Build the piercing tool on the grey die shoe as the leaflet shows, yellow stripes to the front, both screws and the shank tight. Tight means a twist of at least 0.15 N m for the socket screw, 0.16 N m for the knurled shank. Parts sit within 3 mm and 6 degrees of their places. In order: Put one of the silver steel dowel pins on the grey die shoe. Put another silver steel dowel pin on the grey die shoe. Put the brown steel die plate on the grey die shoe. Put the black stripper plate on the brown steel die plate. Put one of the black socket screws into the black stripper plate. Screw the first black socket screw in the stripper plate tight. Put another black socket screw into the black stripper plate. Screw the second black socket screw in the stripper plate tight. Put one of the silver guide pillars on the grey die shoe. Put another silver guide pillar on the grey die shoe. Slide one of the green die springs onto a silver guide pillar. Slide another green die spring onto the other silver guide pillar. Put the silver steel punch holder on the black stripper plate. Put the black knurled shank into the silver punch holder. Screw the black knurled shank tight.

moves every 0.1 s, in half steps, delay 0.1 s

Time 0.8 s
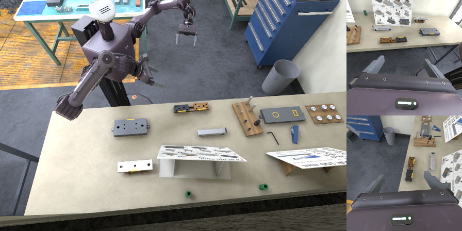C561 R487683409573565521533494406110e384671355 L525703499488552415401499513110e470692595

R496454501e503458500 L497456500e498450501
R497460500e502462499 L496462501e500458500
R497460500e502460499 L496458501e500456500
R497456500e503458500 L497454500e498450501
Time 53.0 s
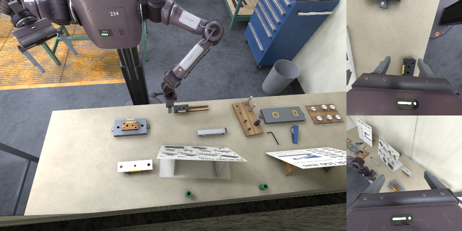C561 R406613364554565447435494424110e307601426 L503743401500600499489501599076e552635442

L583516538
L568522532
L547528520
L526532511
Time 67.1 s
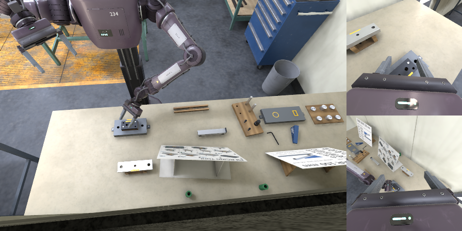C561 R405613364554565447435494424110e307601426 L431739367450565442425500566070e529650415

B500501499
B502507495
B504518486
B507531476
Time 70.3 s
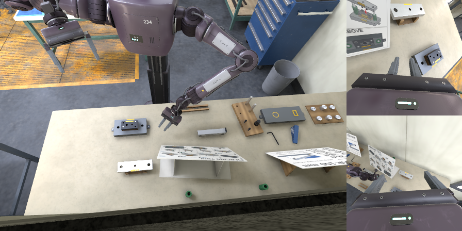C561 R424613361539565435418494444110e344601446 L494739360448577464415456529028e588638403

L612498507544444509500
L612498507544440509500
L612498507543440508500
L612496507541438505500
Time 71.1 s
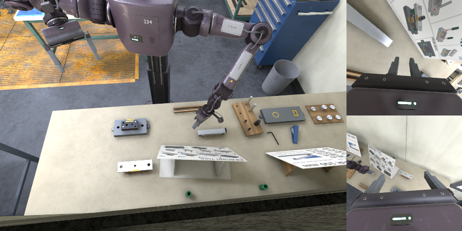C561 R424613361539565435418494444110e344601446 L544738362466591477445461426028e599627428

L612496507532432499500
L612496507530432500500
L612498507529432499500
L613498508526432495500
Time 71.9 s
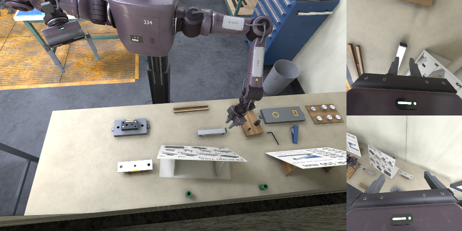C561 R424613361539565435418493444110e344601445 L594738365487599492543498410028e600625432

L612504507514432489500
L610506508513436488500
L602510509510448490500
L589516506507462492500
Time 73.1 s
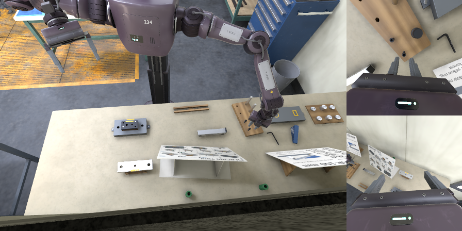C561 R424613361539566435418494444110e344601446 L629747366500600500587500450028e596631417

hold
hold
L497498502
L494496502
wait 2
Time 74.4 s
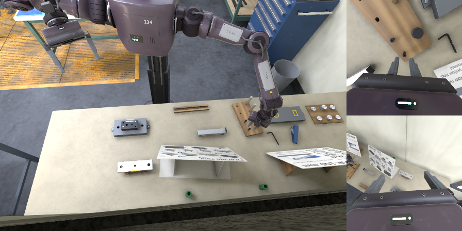C561 R424613361539566435418494444110e344601446 L629751367500600500587500450028e595632416

L501538504
L500532503
L497522502
L497510502
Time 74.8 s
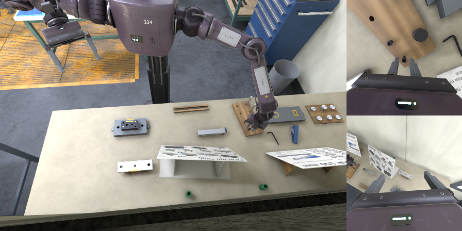C561 R424613360539566435418494444110e344601446 L629757367500600500587500450028e593636413

hold
hold
L498496504500498500472
L500498503
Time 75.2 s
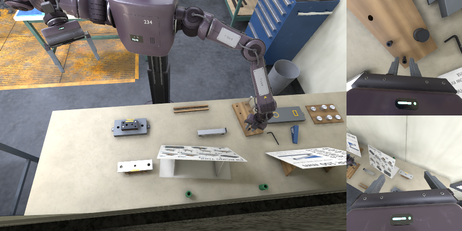C561 R424613361539565435418494444110e344601446 L629758367500600500587500451028e593637412

L498498501500500500500
hold
hold
hold
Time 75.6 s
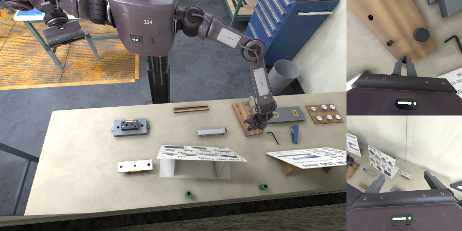C561 R424613361539566435418494444110e344601446 L629758367500600500587500451012e593637412

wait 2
L500486503
L500472503
L497466502
L492464503
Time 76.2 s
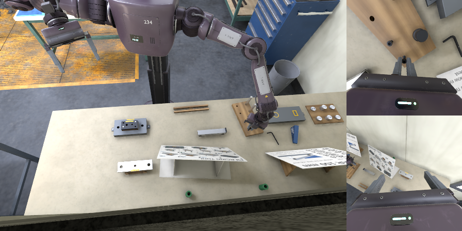C561 R424613361539566435418494444110e344601446 L629753367500600500587500451012e595634415

L477458502
L457452502
L428454504
L406460505
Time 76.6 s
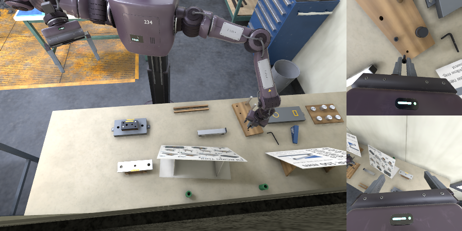C561 R424613361539566435418494444110e344601446 L622745367501600500587499451012e598628423

L395466503500498500500
L392474503
L391480501
L390482502
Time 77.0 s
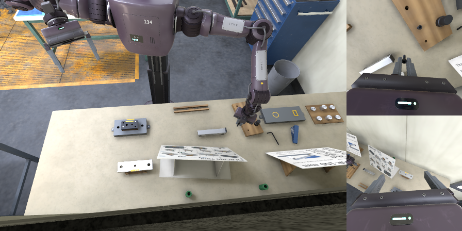C561 R424613361539566435418494444110e344601446 L599739367501600500587499451012e599626429

L388484503
L389486505500498500500
L388488503
L390490502
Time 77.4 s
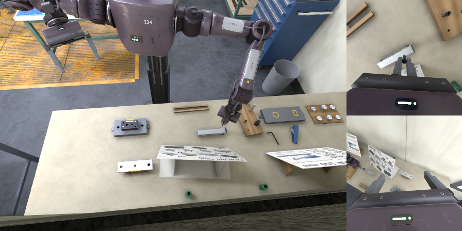C561 R424613361539566435418494444110e344601445 L572735368501600500588499452012e598627425

L390492502
L391492504501498502500e480508440
L388492503e475504429
L388494503
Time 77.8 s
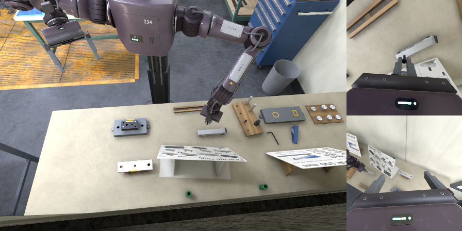C561 R424613361539566435418494444110e344601446 L551734368501600500588500453012e594629413

L391494504
L390494502500498500500
L388496503
L389498505
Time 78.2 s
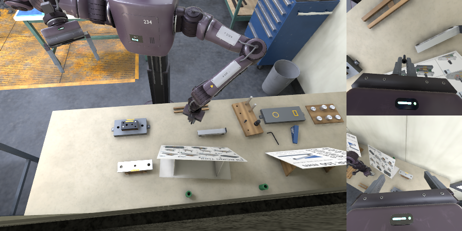C561 R424613361539566435418494444110e344601446 L526733368501600500589499454012e584633395

L391498504e423516423
L390498502498498501500e416514428
L390498502e410516435
L391500504
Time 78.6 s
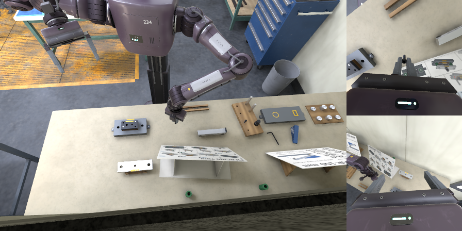C561 R424613361539566435418494444110e344601446 L502733368501600500589499455012e565637380

L391502504
L391504504501498502500e393506457
L391504504e388494463
L392504503e389500475
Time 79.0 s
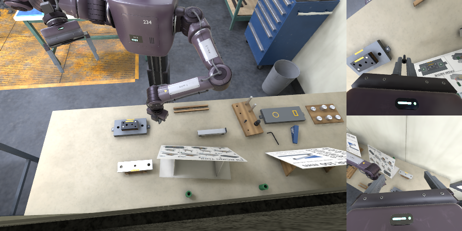C561 R424613361539566435418494444110e344601446 L477734368500600500590500456012e542638370

L395508503e393510487
L398512503498498501500
L410516502
L427520502
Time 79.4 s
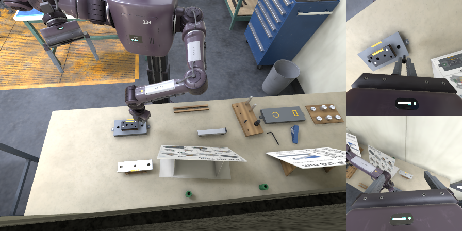C561 R423613361539565435418494444110e344601446 L453736369500600500590500456012e520642369

L457522502
L481522501
L496520501
L501514502
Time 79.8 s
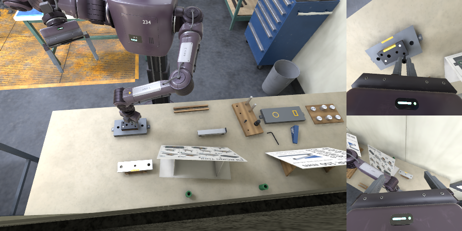C561 R423613361539565435418494444110e344601445 L444742369500600500590500456012e512645371

hold
hold
L501498502
hold
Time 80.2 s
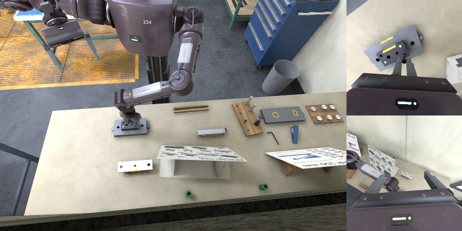C561 R423613361539565435418494444110e344601446 L444743369500600500590500456012e512645371

hold
hold
L506498501
L508500501
hold
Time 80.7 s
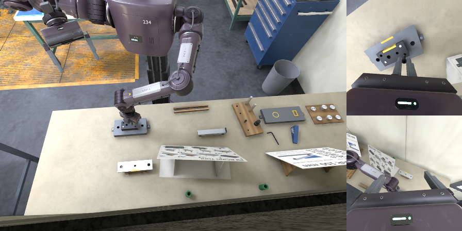C561 R423613361539565435418494444110e344601446 L445743368500600500590500456012e513645371

hold
hold
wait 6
L501500502
L500504503
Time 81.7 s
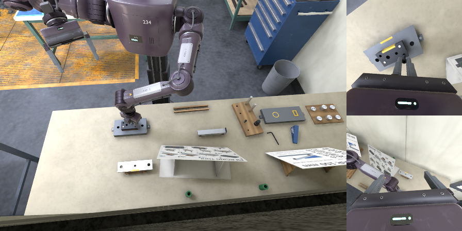C561 R423613361539565435418494444110e344601446 L445743368500600500590500456012e513646371

L500506503
L501508502
L503508500
L504508502
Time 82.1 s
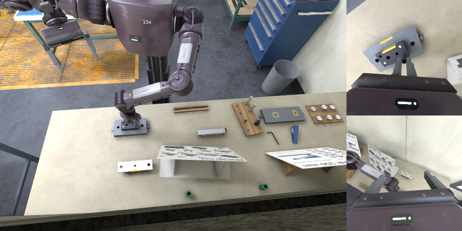C561 R423613361539565435418494444110e344601446 L445745368500600500590500456012e512647371

L504508502500500500500
L504508502
L501508502
L501508502
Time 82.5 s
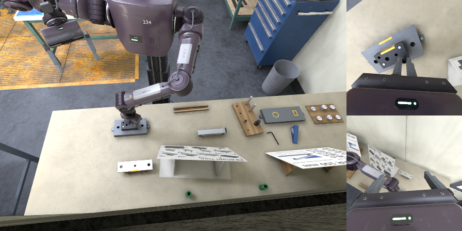C561 R423613361539565435418494444110e344601446 L445747369500600500590500456012e512648372

L503508500
L504508502
L502508503500500500500
L502508503
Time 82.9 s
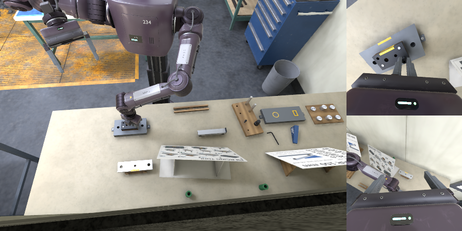C561 R423613361539565435418494444110e344601446 L445750368500600500590500456012e511649372

L501508502
L501508502
L503508500
L504508502
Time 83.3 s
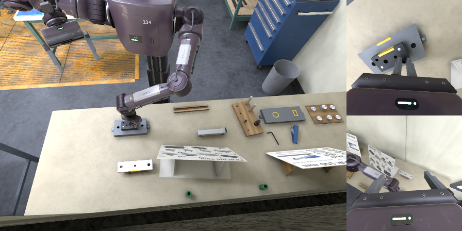C561 R423613361539565435418494444110e344601446 L445752368500600500590500456012e511650373

L504506502
hold
hold
hold
hold
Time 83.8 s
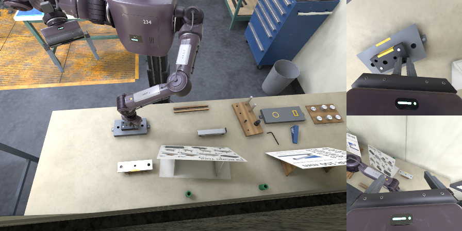C561 R423613361539565435418494444110e344601446 L445752368500600500590500456012e511650373

L502502503500508500500
L502502503500546500500e485482496
L502502503500586500500
L504502502500602500500
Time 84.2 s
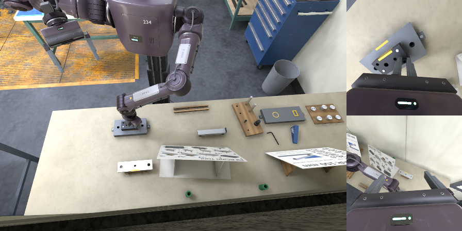C561 R424613361539565435418494444110e344601446 L445752368500600500570500429012e509647372

L504502502500606500500e479466495
L504502502500608500500
L503502500499608498500
L503502500499608498500e470466503
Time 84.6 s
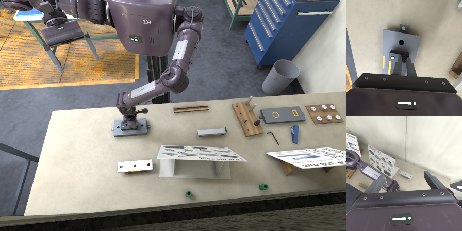C561 R423613361539565435418494444110e344601446 L445752369500600500497500400012e505639371

L503502500500608500500
L504502499500608500500e491484502
L504502499498608501500e497500500
L503502498498606501500e500504500
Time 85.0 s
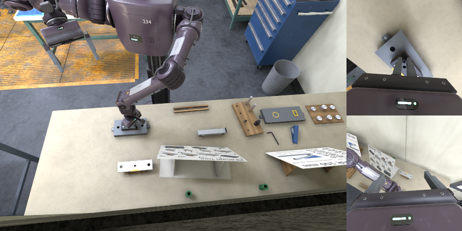C561 R423613361539565435418494444110e344601445 L445752369500600500425500434012e502635371

L503502498500606500500e494502502
L503502498500606500500e498504501
L502502499498608501500e496504501
L502502499498608501500e496502501
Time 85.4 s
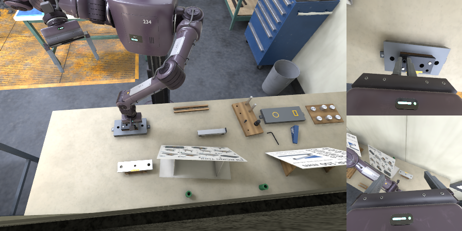C561 R424613361539565435418494444110e344601445 L445752369500600500400500510012e502634371

L500502497498606501500e498502501
L500502497498606501500e498504501
L500502497500606500500e497502502
L499502498500606500500e501510502
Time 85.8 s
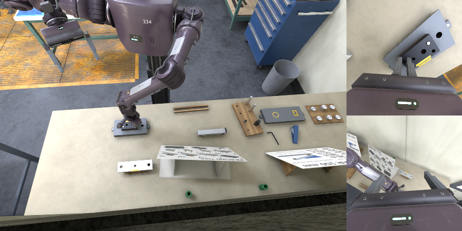C561 R424613361539565435418494444110e344601445 L445752369500600500438500579012e501634371

L500502500500608503500e497506500
L500502500500608503500e500502500
L500502500500606500500e497504502
L500502500500606500500e497504502
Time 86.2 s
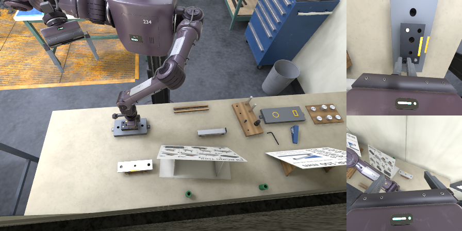C561 R424613361539565435418494444110e344601445 L445753369500600501515499599012e502634371

L500502500501608502500e498502501
L500502500501608502500e498506501
L500502503500598500510e492502503
L500502503500562500507
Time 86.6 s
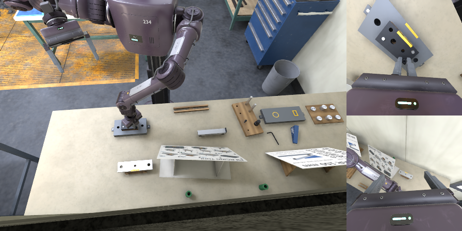C561 R424613361539565435418494444110e344601446 L445753368501600501581499558012e501634371

hold
hold
L502500503500492500500
L504498502498456501500
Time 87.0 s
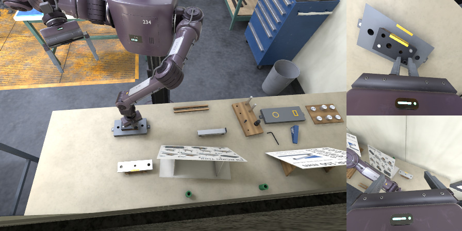C561 R423613361539565435418494444110e344601446 L445753369501600501585499552019e500634372

L504498502498418501500
L504498502500402500500
L503498500500398500500
L501500502498398501500
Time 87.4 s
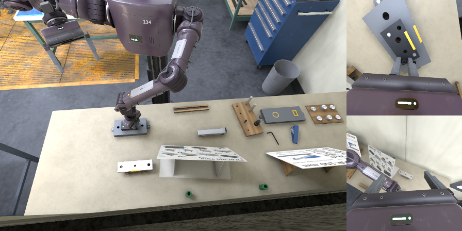C561 R424613361539565435418494444110e344601445 L445753369500600501523499597019e506641371

L501500502498398501500
L501498502500398500500
L503498500500398500500
L501498502498398501500
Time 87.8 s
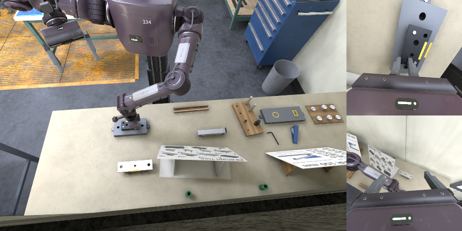C561 R423613361539565435418494444110e344601446 L445753369500600501456499590019e510648372

L502498503498398501500
L502500503500398500500
L501500502500398500500
L503498500500400500500
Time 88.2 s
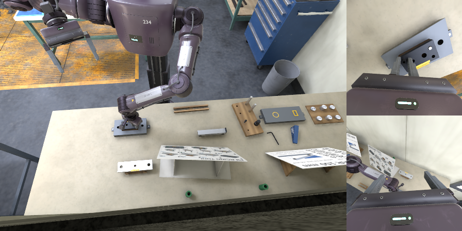C561 R423613361539565435418494444110e344601446 L445753369500600500406500533019e513655375

L504498502500398500500
L502500503500398500500
L501500502500398500500
L503498500500398500500
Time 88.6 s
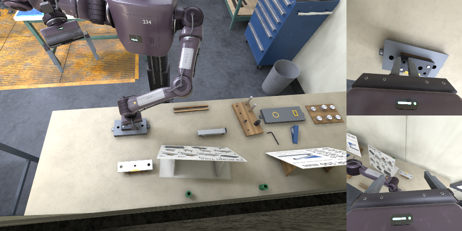C561 R423613361539565435418494444110e344601446 L445753369500600500410500457019e515662378

L504498502500398500500e499510506
L502498503499398498500e497502502
L501498502499398498500e493498500
L501498502500398500500e494498499
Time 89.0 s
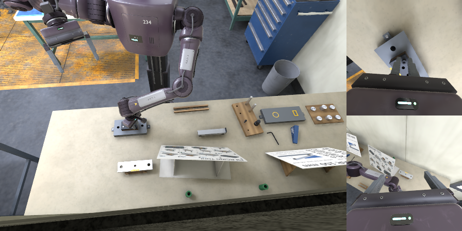C561 R423613361539565435418494444110e344601446 L445753369500600500466500406019e515663379

L501498502498398501500e496496498
L502498503500398500500e495492496
L504498502500398500500e494496499
L503498500500398500500e496500501
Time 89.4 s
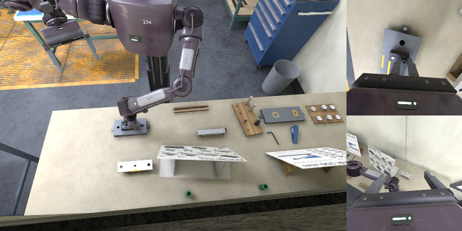C561 R423613361539565435418494444110e344601446 L445753369501600500551499414019e515663378

L502500503500398500500e496498501
L501498502500398500500e496500501
L501498502500404500500
L502498503500442500500
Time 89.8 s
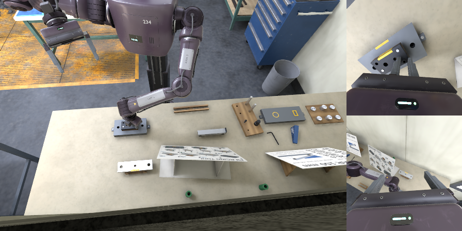C561 R423613361539565435418494444110e344601446 L445753369501600500593499463019e514664379

L504498502498480501500
hold
L502500503500500500481
hold
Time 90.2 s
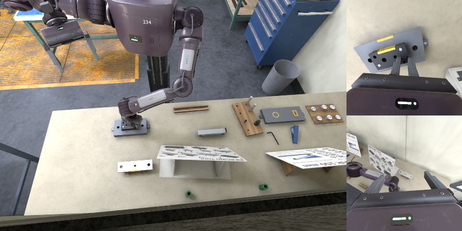C561 R424613361539565435418494444110e344601446 L445753369501600500596499472019e515665379

hold
L503498500
hold
hold
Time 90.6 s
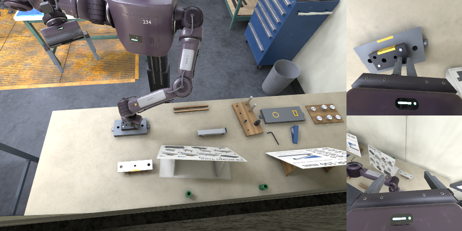C561 R423613361539565435418494444110e344601446 L445753369501600500596499472012e515665379

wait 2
L501498502500546500500
L501498502500594500500
L501498502500608500500e492468483
L501498502500608500500
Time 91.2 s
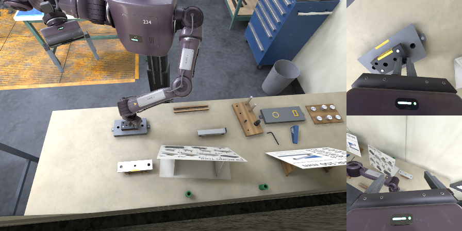C561 R424613361539565435418494444110e344601446 L445753369501600500567499425012e514660377

L501498502500610500500
L501498502500610500500
L501498502500608500500e488466487
L501498502501608502500
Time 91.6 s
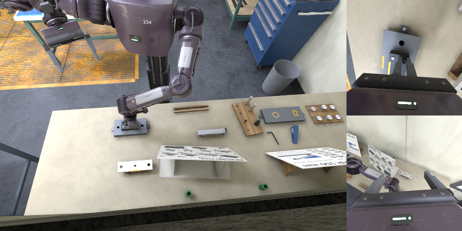C561 R424613361539565435418494444110e344601446 L445753369501600499490499401012e512654374

L501498502500610500500
L501498502500608500500
L501498502500608500500e480464493
L501498502500610500500
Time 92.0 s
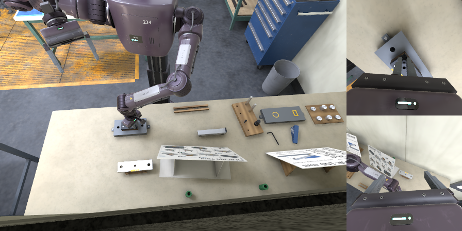C561 R424613361539565435418494444110e344601446 L445753369500600500420500441012e509647372

L501498502500610500500
L501498502500608500500
L501498502500608500500e474462499
L501498502501608502500
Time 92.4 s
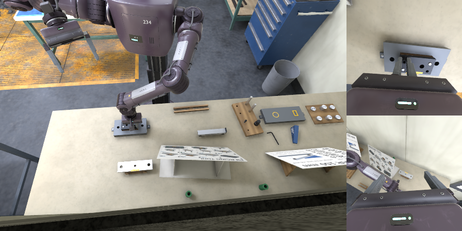C561 R423613361539565435418494444110e344601446 L445753369500600500400500510012e504639371

L501498502500610500500e484474502
L501498502498610501500e488486501
L501498502501608502500e498494501
L501498502500608500500e494500502
